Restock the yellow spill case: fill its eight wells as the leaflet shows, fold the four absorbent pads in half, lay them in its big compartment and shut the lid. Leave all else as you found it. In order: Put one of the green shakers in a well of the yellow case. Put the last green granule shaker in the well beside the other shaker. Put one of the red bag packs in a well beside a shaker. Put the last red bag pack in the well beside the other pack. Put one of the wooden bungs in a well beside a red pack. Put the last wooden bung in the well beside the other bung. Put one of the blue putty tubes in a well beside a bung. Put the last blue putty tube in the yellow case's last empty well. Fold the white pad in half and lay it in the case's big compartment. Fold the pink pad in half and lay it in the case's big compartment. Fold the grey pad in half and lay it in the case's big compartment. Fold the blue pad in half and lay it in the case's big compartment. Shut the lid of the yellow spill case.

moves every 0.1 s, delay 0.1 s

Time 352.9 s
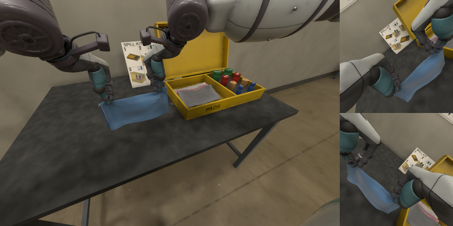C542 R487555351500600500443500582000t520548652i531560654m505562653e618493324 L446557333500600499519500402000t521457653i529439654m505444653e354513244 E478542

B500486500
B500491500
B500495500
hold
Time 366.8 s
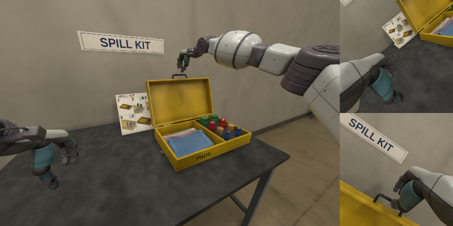C522 R519502476475582551463443574025t522535653i530581655m506581654e600503336 L420571311500600500524500403062t521483653i530401654m506401654e344525203 E475522

L494500494
R500501501501500500500
hold
hold
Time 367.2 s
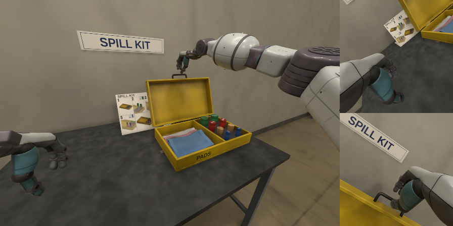C522 R518503477475582551464443574025t522535653i530581655m506581654e599504336 L416570308500600500524500403062t521483653i530401654m506401654e343527197 E475522

hold
R500500500
L499500500
hold
hold
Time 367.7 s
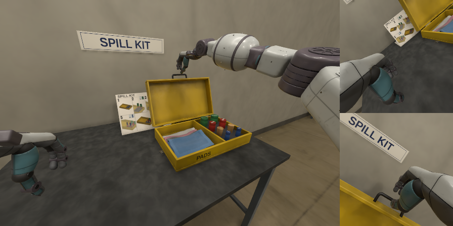C522 R518503477475582552464443573025t522535653i530581655m506581654e599504336 L416570308500600500524499403062t521483653i530401654m506401654e343527198 E475522

hold
R500501501
R500503503
R500504504
R499504505
R499503504
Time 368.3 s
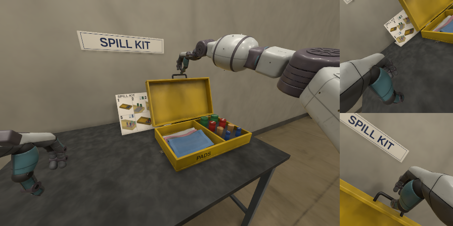C522 R518504478475582551464443573025t522535653i530581655m506581654e598504336 L416570308500600500524500403062t521483653i530401654m506401654e343527198 E475522

R499504504
R500504504
R500504505
R500504505
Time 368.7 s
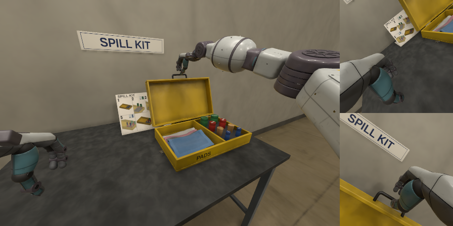C522 R518506480474582551464443573025t522535653i530581655m506581654e597505337 L416570308500600500524500403062t521483653i530401654m506401654e343527198 E475522

R500505504
R499505503
R499505503
R498505503
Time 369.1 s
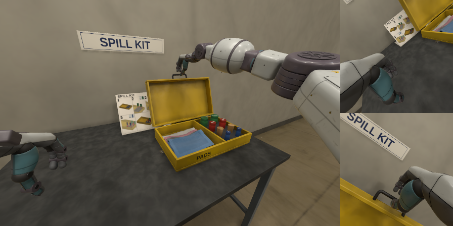C522 R518508482475582551464443573025t522535653i530581655m506581654e595506338 L416570308500600500524500403062t521483653i530401654m506401654e343527197 E475522

R498505503
R498505503
R499505503
R499505503
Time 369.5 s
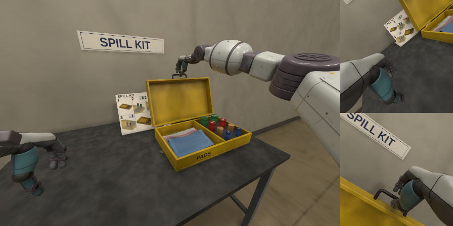C522 R517510483475582551464443573025t522535653i530581655m506581654e594507339 L416570308500600500524500403062t521483653i530401654m506401654e343527197 E475522

R498505503
R498504503
R498504503
hold
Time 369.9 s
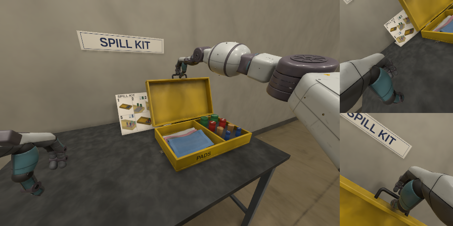C522 R516512484474582551464443573025t522535653i530581655m506581654e593508340 L416570308500600500524500403062t521483653i530401654m506401654e343527197 E475522

hold
R501500500
hold
Rt500503500i500498500m500498500
R501501498t500506500i500495500m500495500
